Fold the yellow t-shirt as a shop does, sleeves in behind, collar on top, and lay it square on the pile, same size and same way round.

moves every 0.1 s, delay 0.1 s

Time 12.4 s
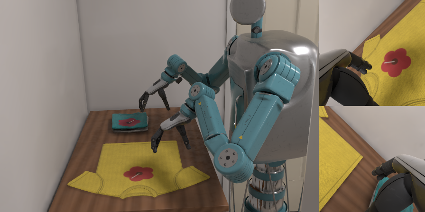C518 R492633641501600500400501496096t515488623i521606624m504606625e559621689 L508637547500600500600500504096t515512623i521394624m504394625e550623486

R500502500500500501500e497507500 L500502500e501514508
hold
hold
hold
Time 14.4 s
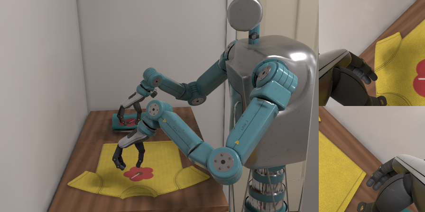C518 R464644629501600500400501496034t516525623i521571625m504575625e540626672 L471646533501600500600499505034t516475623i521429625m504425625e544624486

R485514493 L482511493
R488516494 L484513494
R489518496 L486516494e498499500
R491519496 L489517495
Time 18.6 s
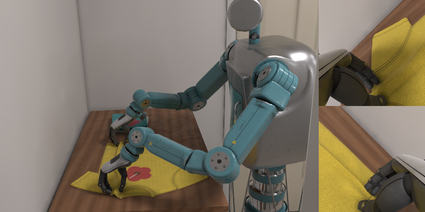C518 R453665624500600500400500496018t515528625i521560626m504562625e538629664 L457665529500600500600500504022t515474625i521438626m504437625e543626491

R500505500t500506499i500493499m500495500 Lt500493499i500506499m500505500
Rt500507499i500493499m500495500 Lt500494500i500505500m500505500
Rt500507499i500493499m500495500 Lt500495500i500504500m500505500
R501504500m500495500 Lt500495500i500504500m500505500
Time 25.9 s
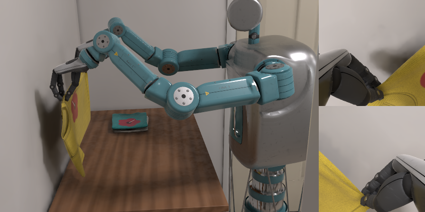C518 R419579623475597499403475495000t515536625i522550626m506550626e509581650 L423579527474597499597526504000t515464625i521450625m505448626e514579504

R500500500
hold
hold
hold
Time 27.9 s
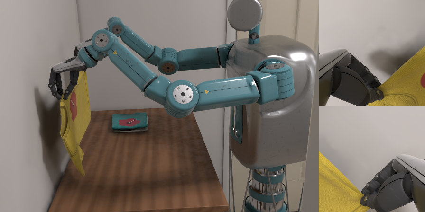C518 R418579623474596499404474495000t515536625i522550626m506550626e509580649 L422579527474597499596526504000t515464625i521450625m505449626e514578504

hold
hold
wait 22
R514511501 L515511501
R529522502500501500500e508535521 L530522502
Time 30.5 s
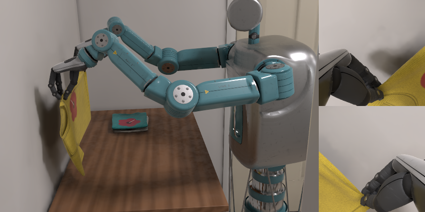C518 R418579623474596499404474495000t515536625i522550626m506550626e509580649 L422579527474597499596526504000t515464625i521451625m505449626e514578504

R537525503 L537525502e514535475
R539521503 L539521502
R540520502 L540519502
R540520502 L540520502
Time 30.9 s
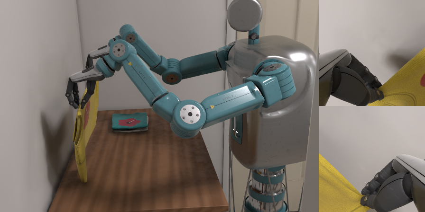C518 R435589624473596499404473496000t515536625i522550626m506550626e515599660 L439589527473596499596527504000t515464625i521450625m505449626e521595492

R537523503 L538524502
R535527503 L536527502
R534529502 L534529502
R533530503 L533530502
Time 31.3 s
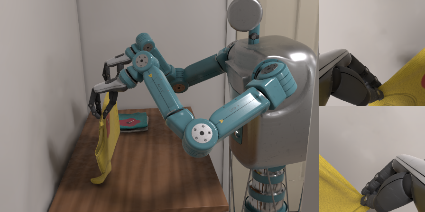C518 R449598625473596499404473496000t515536625i522550626m506550626e521608665 L453598528473596499596527504000t515464625i521450625m505449626e527604487

R533531503 L532531502
R532531502 L532531502
R531532502 L531532502
R528530502 L528530501
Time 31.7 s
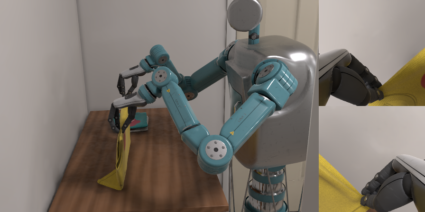C518 R464613625473596499404473496000t515536625i522550626m506550626e535622672 L469613529473596499596527504000t515464625i521450625m505449626e541616481

R518518501 L518518501
R506506500
L500501500
hold
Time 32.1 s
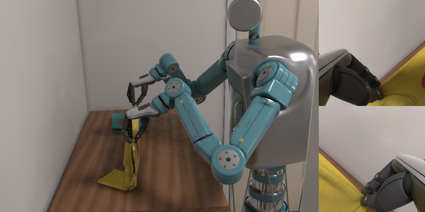C518 R471619626473596499404473496000t515536625i522550626m506550626e540625674 L475619529473596499596527504000t515464625i521451625m505449626e545619479

hold
hold
hold
hold
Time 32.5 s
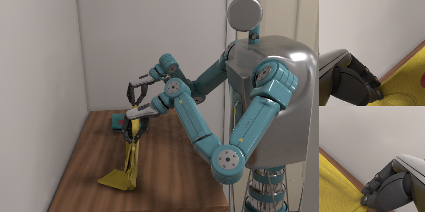C518 R471619626474596499404474496000t515536625i522550626m506550626e539625674 L475619529474597499596526504000t515464625i521451625m505449626e545619479

hold
hold
hold
hold
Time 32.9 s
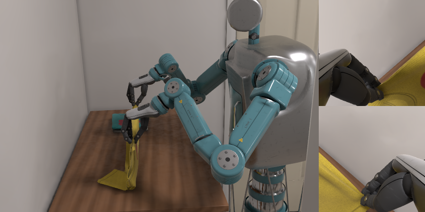C518 R471619626474596499404474496000t515536625i522550626m506550626e539625674 L475619529474597499596526504000t515464625i521451625m505449625e545619479

hold
hold
hold
hold
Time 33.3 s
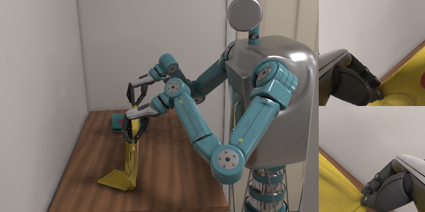C518 R471619626474596499404474496000t515536625i522550626m506550626e539625674 L475619529474597499596526504000t515464625i521451625m505449625e545619479

hold
hold
hold
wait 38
R505504501 L505505500
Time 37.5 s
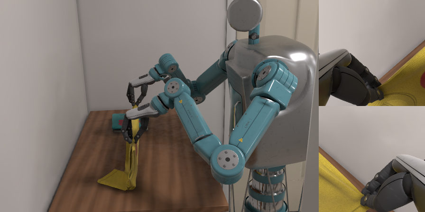C518 R471619626474596499404474496000t515536625i522550626m506550626e539625674 L475619529474597499596526504000t516465625i521451625m505449625e545619479

R510509501 L509509500e510502494
R513511501 L513511501500500501500e513503493
R514513501500500501500 L515513501
R516515501 L516515501500500501500
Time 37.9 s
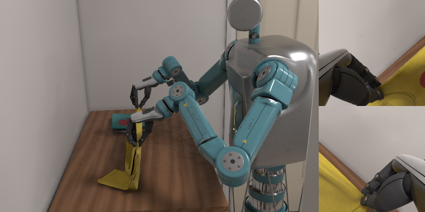C518 R475623626473596499404473496000t515536625i522550626m506550626e543626675 L479623529473596499596527504000t516465625i521451625m505449625e548620477

R518516501 L517516501
R519517501500499501500 L518518501500500501500
R520519502 L520519501
R521520502500500501500e525505513 L521520501500500501500
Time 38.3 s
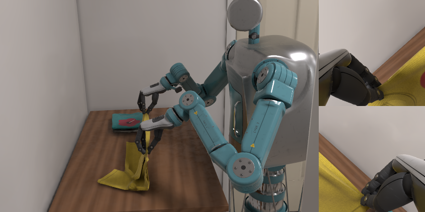C518 R483630626472596499404472495000t515536625i522550626m506550626e552630679 L487630529472596499596528504000t516465625i521451625m505449625e556623475

R521521501 L521521501499500501500
R521521501500500501500 L522522501499500501500
R522522502500500501500 L522522501500500502500
R519520501500500501500 L517519501
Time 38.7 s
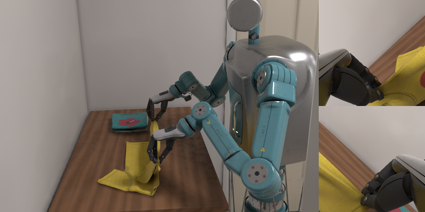C518 R492639627470595499405470496000t515536625i522550626m506550626e564632683 L496639530470595498595530504000t515465625i521451625m505449625e566626472

R510512501 L508511501
hold
R499500500
hold
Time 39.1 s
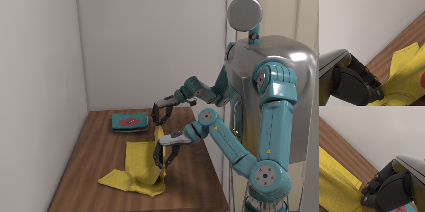C518 R495643627470595499405470496000t515536625i522550626m506550626e571633685 L499643530469595499595531504000t515465625i521451625m505449625e572627471

hold
hold
hold
hold
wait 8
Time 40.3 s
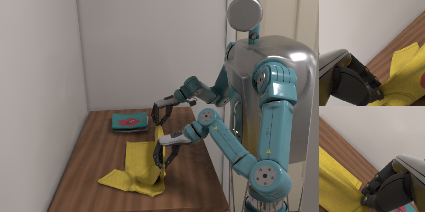C518 R495643627470595499405470496000t515536625i522550626m506550626e571633685 L499643530469595499595531504000t515464625i521451625m505449625e572627471

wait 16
R500501500 L500501500
Re504495501 Le503493498
Re507490501 Le505489498
Re509487501 Le508487499
Re510485501 Le509486500
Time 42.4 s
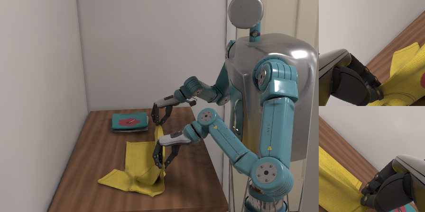C518 R495643627470595499405470495000t515536625i522550626m506550626e573629685 L499643530469595498595531504000t515464625i521451625m505449625e574624470

Re511483500 Le510484501
Re511482500 L500501500e510483501
Re511482499 Le510482502
Re510482499 Le509483502
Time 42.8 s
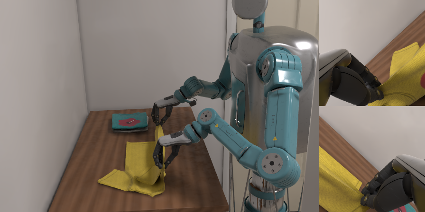C518 R495644627470595499405470495000t515536625i522550626m506550626e578622685 L499644530469595499595531504000t515464625i521450625m505449625e578616471

Re508483499 Le508484502
Re507486499 Le507486502
Re506489499 L500499500e505489502
R500499500e504492499 Le504492501
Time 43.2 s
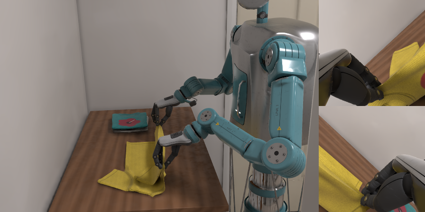C518 R495644627470595499405470496000t515536625i522550626m506550626e580616684 L499644530469595498595531504000t515464625i521450625m505449625e580611472

Re502495500 L500499500t503468486
hold
L500499500
hold
hold
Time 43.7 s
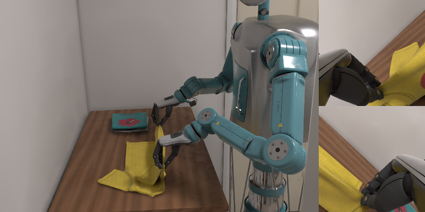C518 R495644627470595499405470496000t515536625i522550626m506550626e581614684 L499644530469595499595531504000t515464625i521450625m505449626e581609472

hold
hold
hold
hold
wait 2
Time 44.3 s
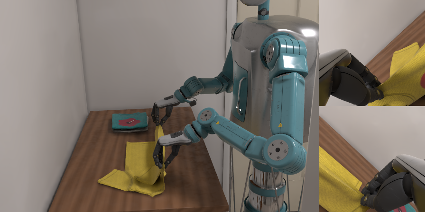C518 R495643627470595499405470496000t515536625i522550626m506550626e581614684 L499643530469595499595531504000t515464625i521450626m505448626e581609472

hold
hold
hold
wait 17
R504503501500500501500 L504503500
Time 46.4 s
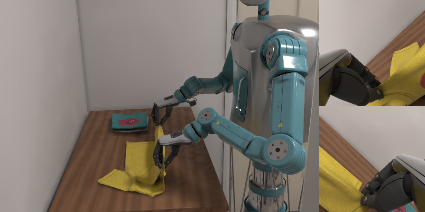C518 R495643627470595499405470496000t515536625i522550626m506550626e581614684 L499643530469595499595531504000t516464625i521450626m505448626e581609472

R508506501 L509506500500500501500
R512509501500500501500 L512509501
R513510501500500502500 L514511501500500501500
R514512501 L515512500500500502500
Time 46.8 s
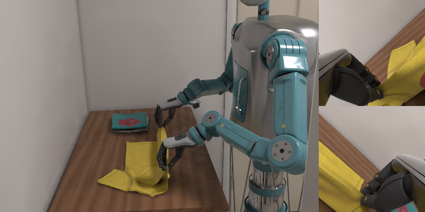C518 R499646627468595499405468495000t515536625i522550626m506550626e585614684 L503646530468595499595532504000t516464625i521450626m505448626e584609472

R516513501500500502500 L516512500
R517514502 L517514501499500501500
R518515502500500502500 L518515501499500502500
R518515501 L518515501
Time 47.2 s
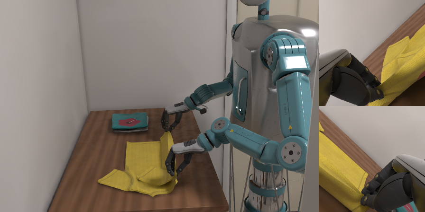C518 R507653627465594499406465496000t515536625i522550626m506550626e595614685 L511653531465594498594535504000t516464625i521450626m505448626e593610472

R518515501499500502500 L518515501500500502500
R516515501e517497500 L517515501500500502500
R516514501500500502500e515497500 L517514501500500502500
R515512501 L516512501
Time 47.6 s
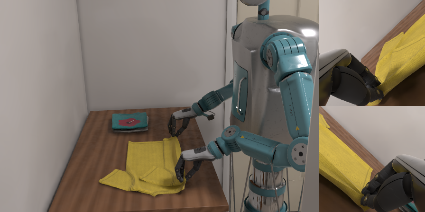C518 R513658628463593498407463496000t515536625i522550626m506550626e601613685 L518658531463593498593537504000t516464625i521450626m505448626e598610472

R515510501 L515510501
R513507501 L513508501e506498498
R510505501 L510506500
R506503500 L505503500
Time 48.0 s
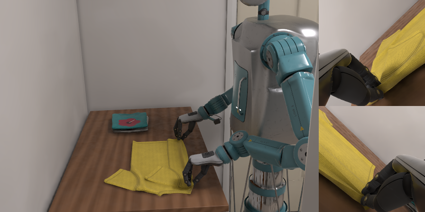C518 R519662628462593498408462496000t515536625i522550626m506550626e607612684 L524662531462593498593538504000t516464625i521450626m505448626e603610472

R502501500 L502501500
hold
L500500500
hold
Rt504530487i497480490 Lt503469486
Rt503521491i498490495m499497496 Lt502479491i498512494m499504496
R501499500t501503498i499506500m499510500 L501499500t500497497i500495499m499492499
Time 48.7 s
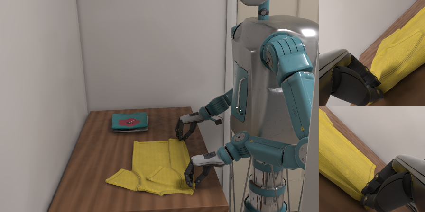C518 R520663628462593498408462496000t515536625i522550626m506550626e608611684 L525663531463593498593537504000t516464625i521450626m505448626e603609472

R502499500t500489500i500516501m499515500 L502498500t500511500i500485501m499483501
R503498501500501499500t501486500i500517500m500513499 L503498500t500514500i502482499m500484500
R503498501t500485501i500516499m500512500 L503498500t500515501i501484500m500488500
R503498500t500494500i500507499m500506500 L503498500500501499500t500506500i500493499m500496499
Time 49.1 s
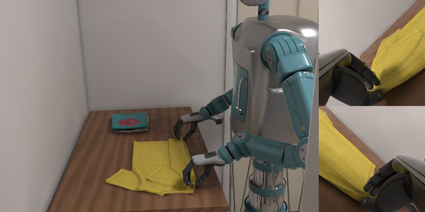C518 R521662628463593498407463496019t515530624i521563626m504563625e609611684 L525662531463593498593537504020t515470624i521437626m504434626e604609472

R502498500i500501499 L502498500
R502498500500500499500t500501500i500499500 L502498501i500501500m500501500
R502498500 L502498501
L502499500
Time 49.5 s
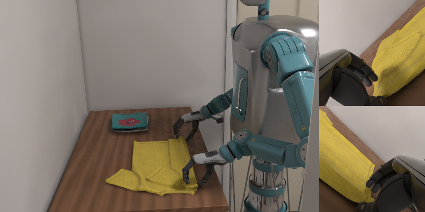C518 R522661628464593498407464497031t515524624i521570625m504569625e609611685 L526661531463593498593537503032t515476624i521430625m504430625e604608471

R501500500
hold
L500500500500500499500
hold
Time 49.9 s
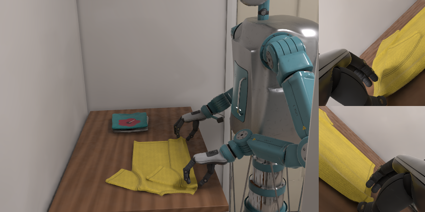C518 R523661628464593498407464497030t515524624i521570625m504569625e609610685 L527661531463593499593537503031t515476624i521430625m504431625e604608471

hold
R501496500501500498500 L501496500500499498500
R503491500501500496500 L503491500500499496500
R503488500500499494500 L503488500501500495500
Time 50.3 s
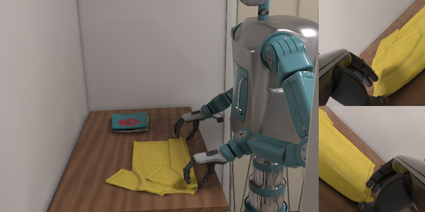C518 R523661628465594499406465496030t515524624i521570625m504569625e609610685 L527661531465594498594535504031t515476624i521430625m504431625e604608471

R502486500500499492500 L501486500501500493500
R499485500501500492500 L499485500501499493500
R496484500501500493500 L497484500500500493500
R495485500501500493500 L495485500500500493500
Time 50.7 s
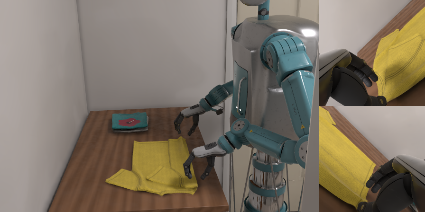C518 R524655628475597499403475496030t515524624i521570625m504569625e605609688 L528655531474597499596526505031t515476624i521431625m504431625e602607469

R493486499500500493500 L493486500500500493500
R492488499500500494500 L492488499500500494500
R493490499500500496500 L493490500501500496500
R496494500 L496494500501500498500
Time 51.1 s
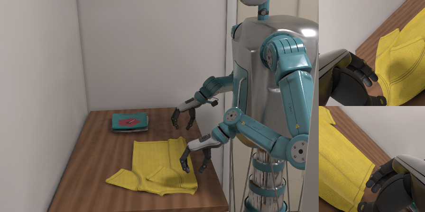C518 R522649628484599499401484495030t515524624i521570625m504569625e598611688 L526649531484599499599516505031t515476624i521431625m504431625e596608469

R499498500500500499500 L499498500500500499500
hold
hold
R492499499t500499500i500501500m500501500e490501500 L490498502t500503500i500497500m500497500
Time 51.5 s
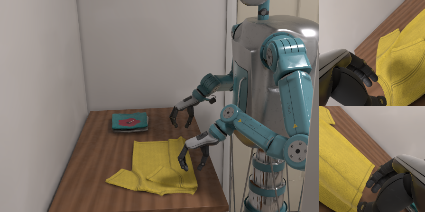C518 R521647628486599500401486495030t515524624i521570625m504569625e596611688 L525647531486599500599514505031t515476624i521431625m504431625e594608469

R484498499500500499500e483503497 L480497504500500499500
R479499499500500498500e480505494 L474497505500500498500t500502500
R477499498500500498500e479505492 L472496506500500498500e473506511
R475498498500500498500 L468496507500500498500
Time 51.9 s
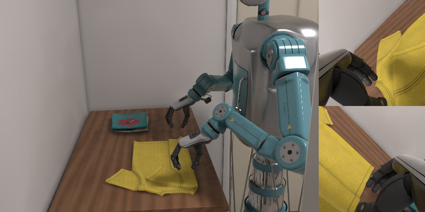C518 R515647628488599500401488495032t515523624i521571625m504570625e590613687 L518646533487599499599513505036t515479624i521428625m504428625e588610472

R472498498500500498500 L465497508500500497500
R471499498500500497500 L462498508500500497500
R470499498500500497500 L460498509500501498500
R469499498500500498500 L459499509501501498500
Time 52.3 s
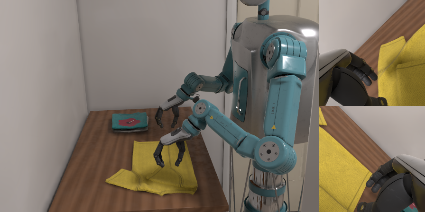C518 R504646627492600500400492495032t515523624i521571625m504570625e579615683 L503645536492600499600508505036t515479624i521428625m504428625e575613480

R469500498500500498500 L457500510501500497500
R468501498500500498500 L455502511
R468503498500500498500 L453503512500500498500e465493524
R469506498500500498500 L453506512500500498500e465491524
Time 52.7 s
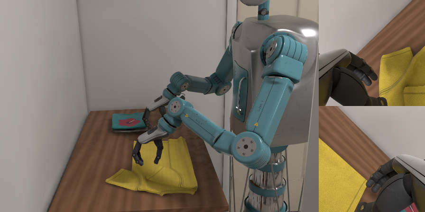C518 R490647626495600500400495495032t515523624i521571625m504570625e568615677 L485645541496600500600504504036t515479624i521428625m504428625e561613490

R470508498500500498500 L454508512500500499500e468490526
R474509498500500498500 L460511510500500499500
R479509499 L467511508500500499500
R485511499500500500500 L475513505
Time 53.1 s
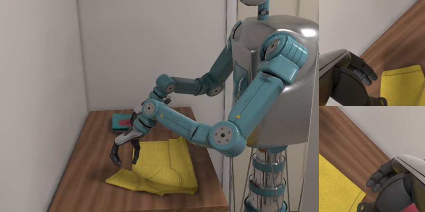C518 R477650626499600500400499496032t515523624i521571625m504570625e558614672 L466649547499600500600501504036t515479624i521428625m504428625e547609501

R488512500500500500500 L482514503
R492513499 L487515502
R494514499 L490515502
R496514500 L494515501
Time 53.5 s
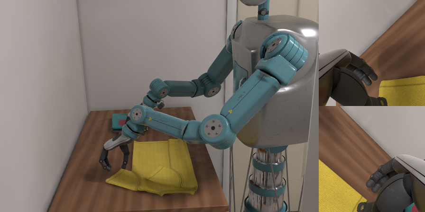C518 R472656625500600500400500495032t515523624i521571625m504570625e555614668 L456655549500600500600500504036t515479624i521428625m504428625e541606509

R498512500 L496514500
R499507500 L498508500
L500503500500500500500
hold
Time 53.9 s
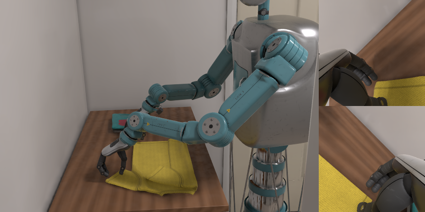C518 R471660625500600500400500495032t515523624i521571625m504570625e556615667 L455660549500600500600500504036t515479624i521428625m504428625e541606511

R500500500
R500501500
R501504500 L500504500
R501508500 L501508499
R501510500 L502510500
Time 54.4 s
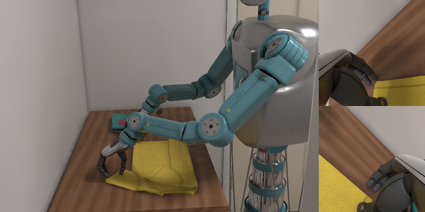C518 R471661625500600500400500495032t515523624i521571625m504570625e556615667 L455661549500600500600500504036t515479624i521428625m504428625e541607511

R502511500 L502511500
R502511500 L502511500501500500500
R501510500 L502509499
R500506500 L501506500
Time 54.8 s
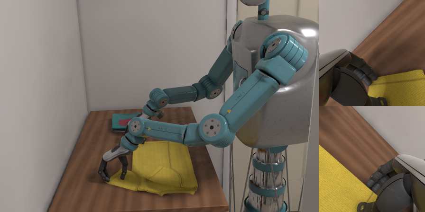C518 R471665625500600500400500496032t515523624i521571625m504570625e557616667 L456665549500600500600500504036t515479624i521428625m504428625e542607512

L501506500
hold
R500504501
L501505499m500500501
Rt501500501
R501503500 L501504500i500501501
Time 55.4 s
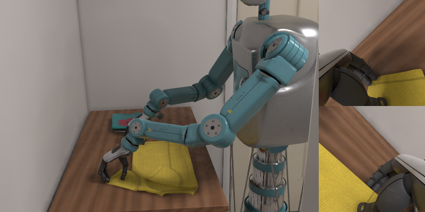C518 R471665625500600500400500495032t515523624i521571625m504570625e557616666 L456665549499600501600501504036t515479624i521427625m504428625e542607512

hold
hold
Lt500500501
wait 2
Rt501503500i500498500m500497500 Lt500497500i500505500m500503500
Rt501506500i500495500m500495500 Lt500493500i500508500m500506500
L501504499i500508499
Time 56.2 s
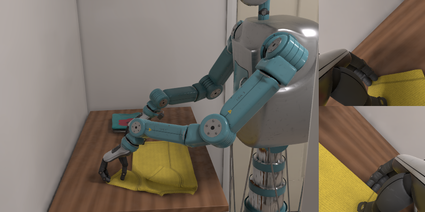C518 R471665625500600500400500495028t515525625i521569625m504568625e557616666 L456665549499600501600501504031t515477625i521431626m504431626e542608512

Rt500506500i500495500m500495500 Lt500493499i500508499m500506499
R499503501t500506499i500495500m500495500 Lt500493499i500508499m500506499
Rt500506499i500495500m500495500 Lm500505500
R499503501500500500500t500506500i500495500m500495500 Li500505500m500504500
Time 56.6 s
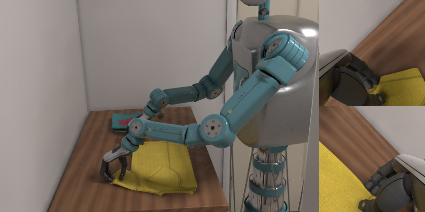C518 R472665625500600500400500495019t515529625i521563625m504562625e557616666 L456665549499600501600501504018t515471624i521439625m504437625e543608512

R500502500i500495500m500495500 Lt500496500i500504500m500504500
Rt500505500i500495500m500495500 L501504500t500496500i500504500m500505500
Rt501507500i500495500m500495500 Lt500496500i500505500
Rt501507500i500494500m500495500 Lt500495500i500505500m500505500
